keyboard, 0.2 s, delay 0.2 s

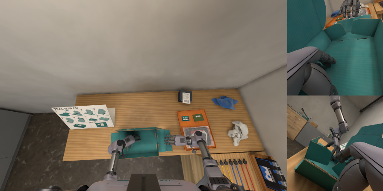R 236 932 -76, -54 84 0, -84 -54 1, 96, tips 15 -12 123, 26 104 125, 5 106 125, -16 106 122, -40 102 103. L -83 976 -87, 25 95 -19, -77 8 -64, 96, tips 15 14 122, 26 -105 124, 5 -106 125, -16 -107 122, -40 -102 103. Base. Head 0 69. Camera 1793, 0 93 36, 100 0 0

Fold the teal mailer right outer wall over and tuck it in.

R> a20 f8 s1 L> x6
